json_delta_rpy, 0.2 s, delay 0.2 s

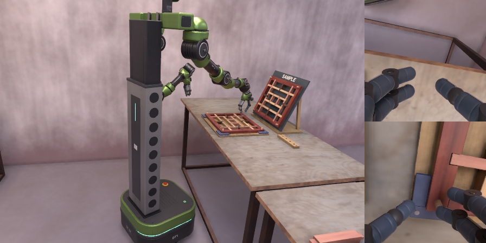R 774 -58 49, -5 2 -100, -99 14 5, 30, tips 0 -21 146, 12 34 147, -12 19 146. L 439 286 145, 14 3 -99, 28 96 7, 23, tips 0 21 145, 12 -20 147, -12 -19 146. Base. Camera -869 -1398 677, 57 75 -34, 81 -59 5

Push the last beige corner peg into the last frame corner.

{"right": {"position": {"x": -2.9, "y": 1.1, "z": 5.3}, "middle": {"middle_x": 0.0, "middle_y": 0.9, "middle_z": 0.1}}, "left": {"position": {"x": 0.3, "y": 0.0, "z": -0.2}}}
